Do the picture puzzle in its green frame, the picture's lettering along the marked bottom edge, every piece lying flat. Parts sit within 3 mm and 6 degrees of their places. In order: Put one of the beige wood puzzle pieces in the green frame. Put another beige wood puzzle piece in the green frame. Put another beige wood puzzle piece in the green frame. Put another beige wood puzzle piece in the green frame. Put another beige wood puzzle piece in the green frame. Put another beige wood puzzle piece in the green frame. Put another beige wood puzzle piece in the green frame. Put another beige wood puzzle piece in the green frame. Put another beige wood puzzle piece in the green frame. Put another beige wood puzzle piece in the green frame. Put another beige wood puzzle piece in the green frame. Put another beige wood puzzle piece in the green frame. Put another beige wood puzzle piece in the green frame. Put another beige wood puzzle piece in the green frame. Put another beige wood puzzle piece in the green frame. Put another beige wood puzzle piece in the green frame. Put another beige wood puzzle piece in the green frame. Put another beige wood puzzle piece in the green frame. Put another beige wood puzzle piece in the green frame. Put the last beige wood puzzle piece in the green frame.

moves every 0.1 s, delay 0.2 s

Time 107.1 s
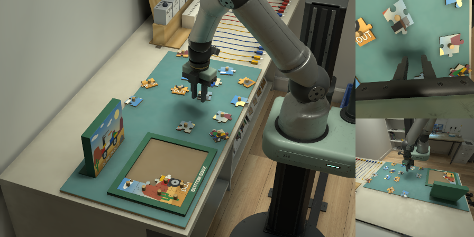C538 R520764619500600499577499436028e534639562

R507505523501509500500
R504508512500505500500
R501511504
R500510501
hold
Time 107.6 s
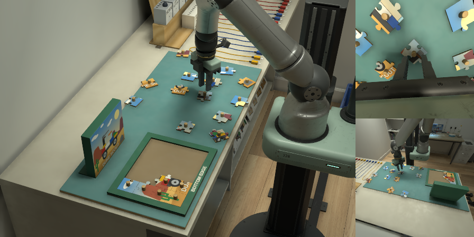C538 R524767634500600500562500422028e529644570

hold
R500500500
hold
R500503500
R500508500
R500511500
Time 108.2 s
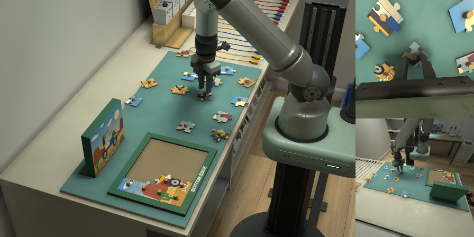C538 R524769634500600500562500422028e529645571

R500510500
R500507500
hold
hold
hold
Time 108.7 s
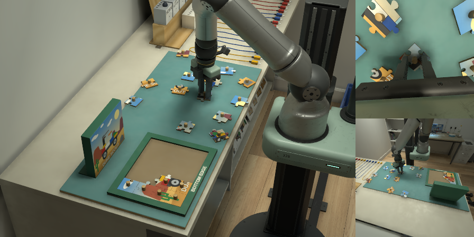C538 R524773634500600500562500422028e527647573

R500500500500500500472
hold
hold
hold
R500496500
R500489500
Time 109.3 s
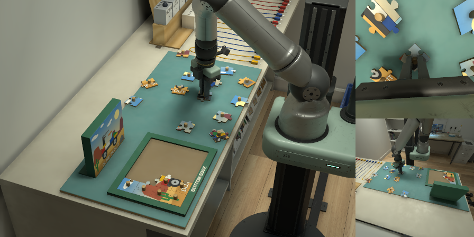C538 R524773634500600500562500422011e527647573

R499483496500497500500
R497480491500493500500
R492482482500486500500
R486487469500476500500
R482493458500468500500
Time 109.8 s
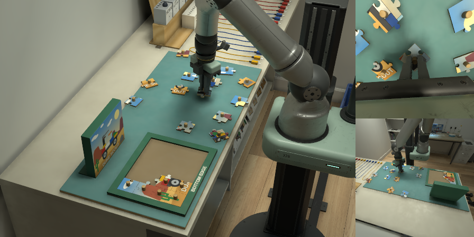C538 R523766631500600500568500427011e532641567

R480497451500462500500
R478500448500458500500
R477500447500458500500
R477500446500458500500
R477500446500458500500
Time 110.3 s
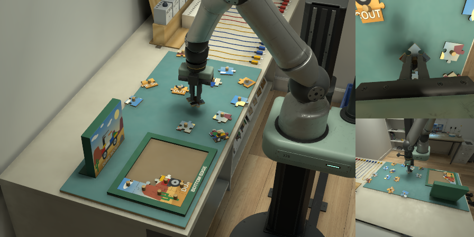C538 R512763605500600500599500488011e542633555

R477500447500459500500
R477500447499458500500
R477500446499458500500
R477500447500459500500
R477500447500458500500
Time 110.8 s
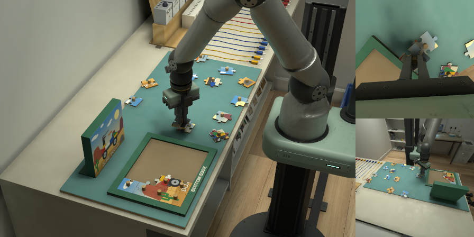C538 R500763575500600500576500565011e546632545

R477500447500458500500
R477500446500458500500
R478500446499458500500
R479501450499461500500
R481502456500466500500
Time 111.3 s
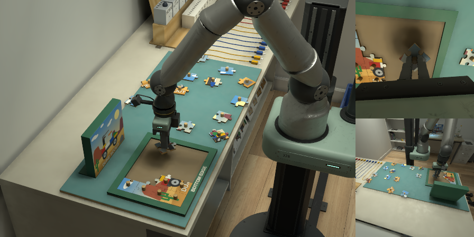C538 R487763544500600501504499600011e544635537

R485505465500473500500
R490509477499482500500
R495512489499491500500
R498513496500497501500
R499510499
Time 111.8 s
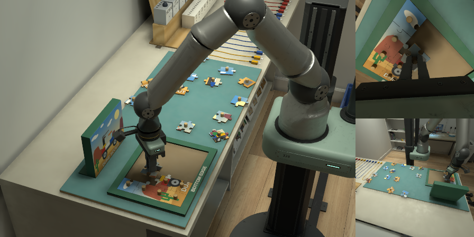C538 R479766525501600500454500589011e539641533

R501505500500500500500
hold
hold
hold
hold
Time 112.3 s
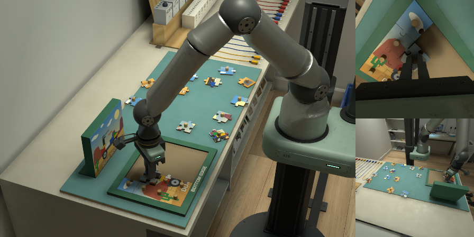C538 R479769525500600500452500588011e538642532

R499501500
R499503500500499500500
R500504500
R500504500
R500505500
R500504500
hold
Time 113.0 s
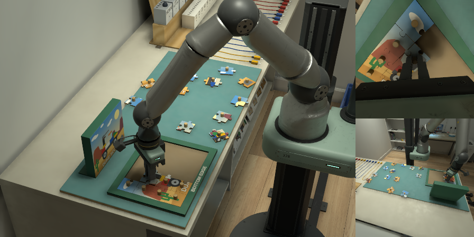C538 R479772525500600500452500587011e536643532

hold
R500500500500500500517
hold
hold
hold
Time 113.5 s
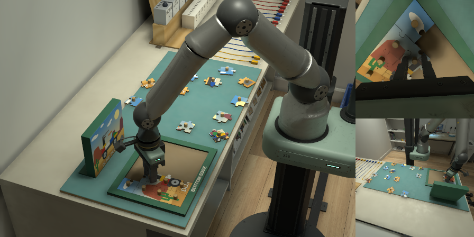C538 R479772525500600500452500587028e536643532

R500496500
R500489500
R502485503
R504484509
R509487520500501500500
R515491532
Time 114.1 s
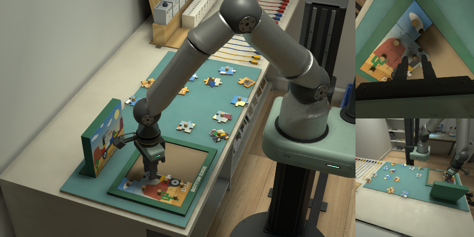C538 R479767526500600500452500587028e540640534

R520495543500501500500
R523498551500502500500
R526500555
R526500555500501500500
R526500555500502500500
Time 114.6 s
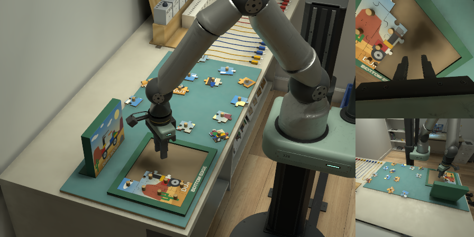C538 R489763548499600500454500589028e545632547

R526500555
R526500556501501499500
R526500556501502499500
R526501555
R526500555500502500500
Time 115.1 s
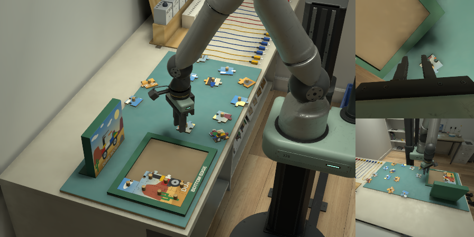C538 R504764579500600500456500590028e550628563

R526500555
R525500555500501500500
R525500556500502500500
R526500556
R526500555501501499500
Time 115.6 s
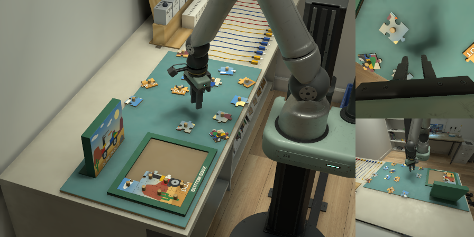C538 R518764610499600499459500591028e554629580

R526500555501502499500
R526500555
R526500556500502500500e503510528
R526501555
R525500555501502500500
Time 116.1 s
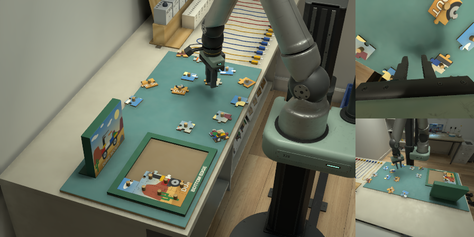C538 R532764642500600500462500592028e556633596

R525500553
R522501546500501500500
R517503536500501500500
R511505524
R505509512
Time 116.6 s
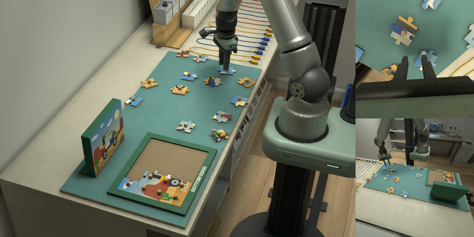C538 R545764670500600499464501593028e559640611

R501511504
R500510500
hold
hold
hold
